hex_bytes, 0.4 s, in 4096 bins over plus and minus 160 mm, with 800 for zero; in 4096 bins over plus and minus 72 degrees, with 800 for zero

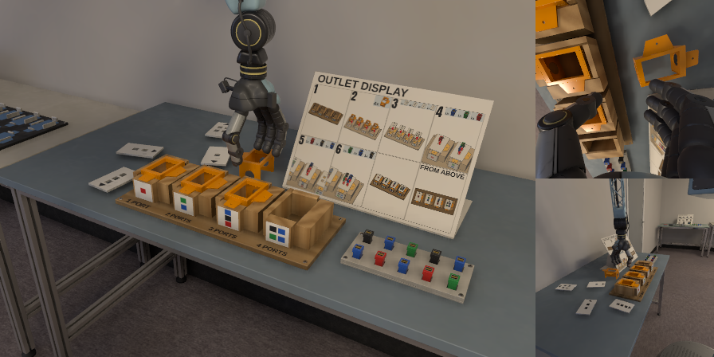R -30 464 1049, -1 100 -2, 68 2 73, 75, tips 0 -51 176, 30 48 178, 0 48 178, -30 48 178. Camera 577, 1 46 89, 100 -1 0

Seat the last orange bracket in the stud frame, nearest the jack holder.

95297C7FB7FF80DBB9805800800800800800800800800800800800800
